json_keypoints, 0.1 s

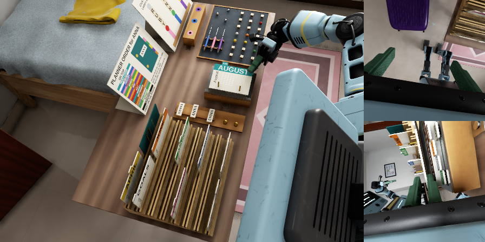R 376 -540 87, 39 91 -15, 0 -16 -99, 13. L 370 225 389, 0 0 -100, 0 -100 0, 110. Base. Camera 356 151 1036, 20 -40 -89, -95 -29 -9
{"right": {"points": [328.8, -648.4, 104.9, 376.2, -536.9, 103.0, 376.1, -542.3, 70.4]}, "left": {"points": [369.5, 224.6, 508.7, 369.8, 159.5, 388.8, 369.5, 289.5, 388.7]}, "base": [0.0, 0.0, 0.000]}

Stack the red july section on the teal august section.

{"right": {"points": [326.6, -652.8, 104.9, 374.0, -541.4, 103.0, 373.9, -546.8, 70.5]}, "left": {"points": [369.6, 224.6, 508.7, 369.8, 159.5, 388.7, 369.6, 289.5, 388.6]}}
